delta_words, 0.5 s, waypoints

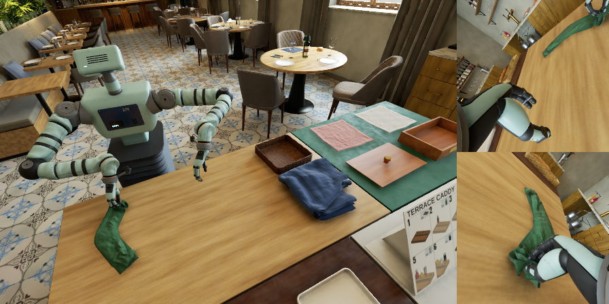R -580 824 693, 0 99 13, -5 13 -99, 0, tips 12 38 102, 18 48 105, 4 49 104. L -161 695 727, 10 99 -4, 33 0 94, 48, tips 12 -9 105, 18 -70 105, 4 -70 105. Base. Camera 853, -4 62 78, 100 6 0

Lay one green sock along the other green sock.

R up 11 near 8 tipaway 14 tipright 1t505527483i498477488m500489495 L left 3 up 7 away 39 ccw 4 tipleft 2 open 1t500500500i500499500m500500500 B500500500
